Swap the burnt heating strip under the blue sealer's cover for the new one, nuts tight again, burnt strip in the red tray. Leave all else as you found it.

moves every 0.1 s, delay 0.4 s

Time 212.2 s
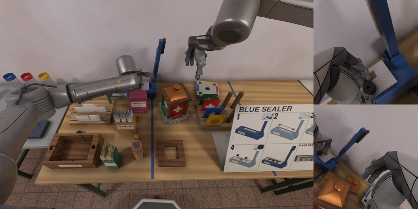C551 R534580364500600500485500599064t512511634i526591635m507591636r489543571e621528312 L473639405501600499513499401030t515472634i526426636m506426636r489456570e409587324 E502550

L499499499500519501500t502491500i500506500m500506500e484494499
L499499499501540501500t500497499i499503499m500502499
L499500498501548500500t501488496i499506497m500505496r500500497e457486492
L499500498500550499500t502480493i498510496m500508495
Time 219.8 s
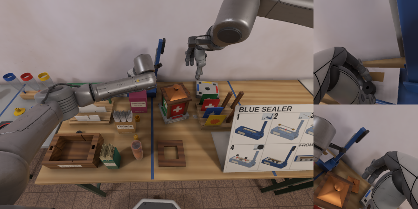C551 R534580364500600500485500599064t512511634i526591635m507591636r489543571e621528312 L474639405500600500563500422022t515469635i525431636m506431636r489457571e419587327 E502550

L499498499500549499500t502479492r500500497
L499499499500549499500t502478493i498513496m500511496r500500497
L499499499500548499500t502479493r500500497
L499498499500545499500t502479493r500500497
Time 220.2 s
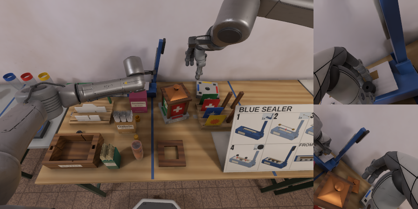C551 R534580364500600500485500599064t512511634i526591635m507591636r489543571e622528312 L474639405499600500502500400019t516467634i526431636m506433635r489457569e402581324 E502550

L499499499499541499500t502479493m500511495r500499497
L499499500499539500500t502479493r500499497
L499498499500540500500t502479493r500499497
L499498499499543500500t502479493r500499498
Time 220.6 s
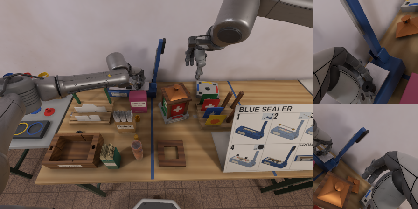C551 R534580364500600500485500599064t512511634i526591635m507591636r489543571e622528312 L474639405499600500436499423018t516466634i526431636m507433636r489457565e396569325 E502550

L499498500499546500500t502481494i498512496m499510496
L500498498499540499500t501492498i499506499m500505499
L500498498499529499500t500501500i500501500m500501500r500501501
L500498498499517500500i500499500m501500500
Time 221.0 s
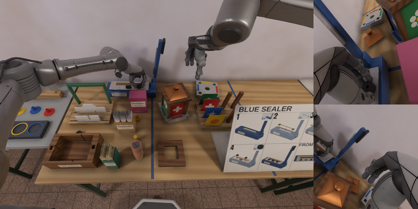C551 R534580364500600500485500599064t512511634i526591635m507591636r489543571e621528312 L473639405499600501402499480018t516466634i526431636m507433635r489455561e405566330 E502550

Lt500501500m500500499
Li499499500m500499500
Lt500502500i499499500m500498500
Lt499505499i499495499m500493499r500500502
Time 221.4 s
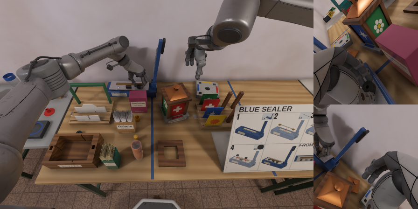C551 R534580364500600500485500599064t512511634i526591635m507591636r489543571e621528312 L473639405501600500403501522021t516468634i527430636m507432636r489455562e421568335 E502550

Lt499505500r500501505
Lt500503500i500498499r500501506
L500499497m499500500r500500506
Li500501500m500501500r500500504
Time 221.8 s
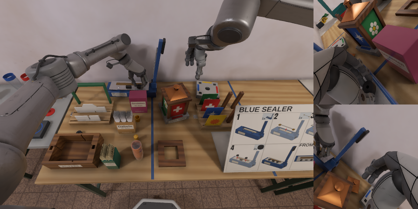C551 R534580364500600500485500599064t512511634i526591635m507591636r489543571e621528312 L474639405500600500403500525024t515469634i526428636m507430636r489456562e422568335 E502550

hold
Lr500500501
Lr500500501
L499498498501494500500
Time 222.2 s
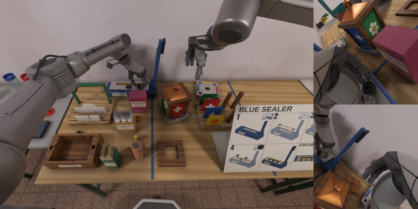C551 R534580364500600500485500599064t512511634i526591635m507591636r489543571e621528312 L474639405500600500403500525032t515473634i526425635m507425635r489457569e422568335 E502550

L499498499501476501500e468498492
L498499498500460501500
L498499497500455499500
L499499497501456499500e465487489
L501499498501458499500e475491490
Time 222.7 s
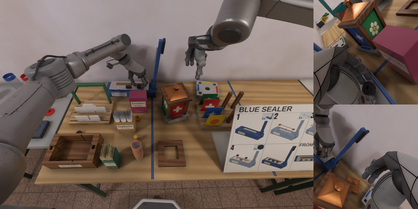C551 R534580364500600500485500599064t512511634i526591635m507591636r489543571e621528312 L473639405499600500402499517032t515473634i526426635m507425635r489457571e415567333 E502550

L503499497501459499500e482510488
L503499496501458499500
L501499498502455499500
L501498499502452499500
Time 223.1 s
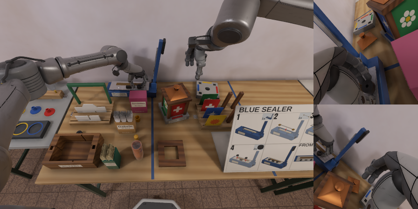C551 R534580364500600500485500599064t512511634i526591635m507591636r489543571e622528312 L473639405498600499411498455032t515473634i526425635m507425635r489457571e399563328 E502550

L501499500501451500500
L501499500501451500500
L501499499501451501500
L501499499501450501500e543517510
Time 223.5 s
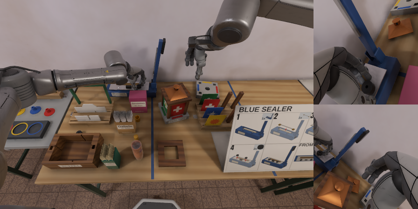C551 R534580364500600500485500599064t512511634i526591635m507591636r489543571e622528312 L474639404500600499455499411032t515473634i526426635m507425635r489457571e397574324 E502550

L501500499501453501500t500498500i500501500m500501500
L500499499500464502500t501495500i500504500m500505500
L500499498500481502500t501492500i500508500m500508500
L500498499500509501500t502490500i500510500m500510500
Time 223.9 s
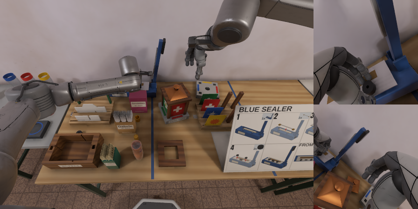C551 R534580364500600500485500599064t512511634i526591635m507591636r489543571e621528312 L474639405501600499525499403032t515473634i526426635m507425635r489457571e410584326 E502550

L499499499500535500500t500501500i500499500m500499500e469490495
L499499498500547500500t500493497i499502498m499502498r500500498
L499499498500549500500t501485494i498506497m499505496r500500497
L500499499500549499500t501482494i498510497m500508497r500500497e466481493
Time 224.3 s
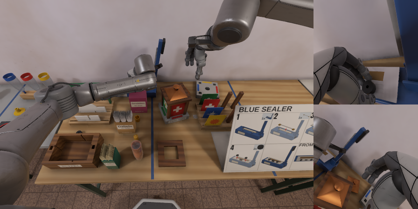C551 R534580364500600500485500599064t512511634i526591635m507591636r489543571e621528312 L474639405500600500561500420022t516468634i526430636m507430635r489457571e417586327 E502550

L500499499500549499500t501484495m500508497r500500497
L500498499500549499500t501483495i499511497m500509497r500500497
L500498499500547499500t501483495r500500497
L500499499500544499500t501483495r500499497
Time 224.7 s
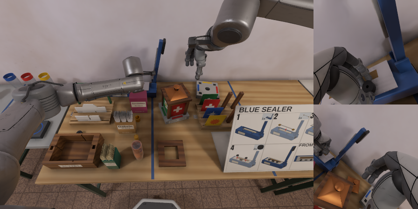C551 R534580364500600500485500599064t512511634i526591635m507591636r489543571e622528312 L474640405499600499498499400019t516466633i525429635m506431634r489457569e402580324 E502550

L500499499499540499500t501483494m500508497r500499497
L500498499499538500500t500483494r500499497
L500498499500538500500t500483494r500499497
L500498499500542500500t500483494
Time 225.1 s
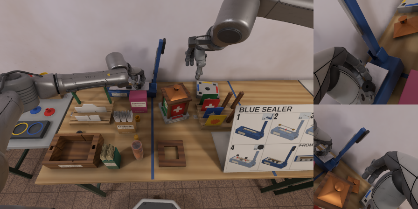C551 R534580364500600500485500599064t512511634i526591635m507591636r489543571e622528312 L474639405499600500434499425019t516466633i526430635m506432634r489457565e396567325 E502550

L500498498499546500500t500485496i498508498m500506498r500499499
L501498497499540500500t500494498i499504499m500503499
L501498497499527500500t500501500i500500499m500500499r500501501
L500499497499499501500i500499500m500499500
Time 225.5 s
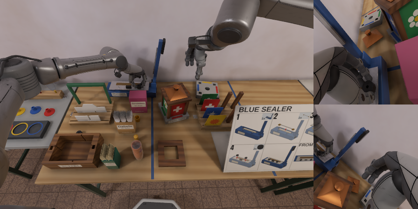C551 R534580364500600500485500599064t512511634i526591635m507591636r489543571e621528312 L473639405499600501404500473018t516466633i526430635m506432634r489455561e405565330 E502550

L499499498499471501500i500499500e468496490
L498499497500457501500t500499499i500499500m500498500
L498499496500456500500t500501500i500498500m500497500
L500499497501459499500i500498500
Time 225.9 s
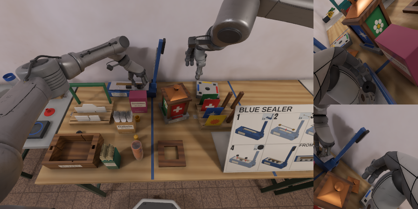C551 R534580364500600500485500599064t512511634i526591635m507591636r489543571e621528312 L473639405500600500401500515022t515469634i526429635m506432634r489455562e416567334 E502550

L501500497501461499500m500499500e480502490
L502500496500461499500e486528486
L501500497500457500500t500502500m500499500r500501504e494542485
L500499499501453500500r500501506
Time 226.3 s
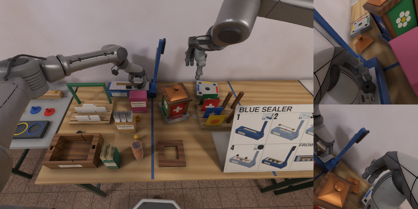C551 R534580364500600500485500599064t512511634i526591635m507591636r489543571e622528312 L473639405499600500408499461025t515469633i526428635m506428635r489456562e400562329 E502550

L500499500502451500500m500499500
L501499500502451500500
L501499500501450501500
L500500499501450501500t500501501r500500502e541519510
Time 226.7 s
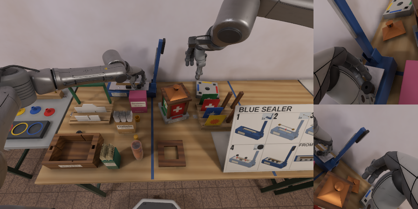C551 R534580364500600500485500599064t512511634i526591635m507591636r489543571e622528312 L474639404500600498446498416027t515470634i526427635m506427635r489456564e396574323 E502550

L500499499501450502500m500499501r500500503
L500498499501457502500t500498501i500502501m501502501r500500503
L500498499500468501500t501494500i500505500m501506500
L499499499500491501500t501491500i500509500m500509500
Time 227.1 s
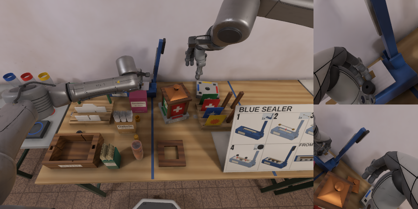C551 R534580364500600500485500599064t512511634i526591635m507591636r489543571e621528312 L474639405501600499514499401029t515471634i526427635m506426635r489457568e408585325 E502550

L499499499501521501500t501494500i500501500m499500500e482493498
L498499498501541501500t500499499i499501499m500502499
L498499498500548500500t501491497i499504499m500505498r500500499
L498499499500549500500t501484494i498509497m500510496r500500497e463483493
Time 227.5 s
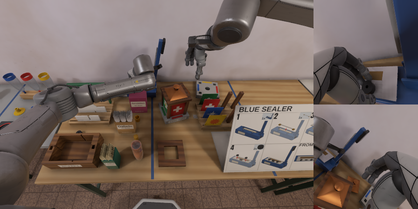C551 R534580364500600500485500599064t512511634i526591635m507591636r489543571e621528312 L474639405501600500562499422023t515468634i526429636m507429636r489457571e419588327 E502550

L499499499500549499500t502479493i498512497m500511496
L499498499500548499500t501480493r500500497
L499498499500548499500t501480493r500500497
L500498499500546499500t501481493r500500497
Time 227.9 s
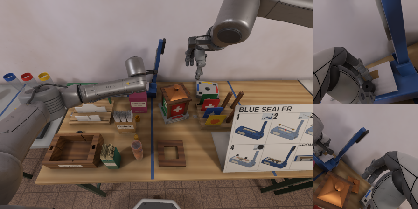C551 R534580364500600500485500599064t512511634i526591635m507591636r489543571e622528312 L474640405499600499500499400019t516466634i526431635m506430635r489457570e404582324 E502550

L499498499500543499500t501481494r500499497
L499498500500540500500t501481494r500499497
L500498500500539500500t501481494r500499497
L500498499499541500500t501480493r500499497
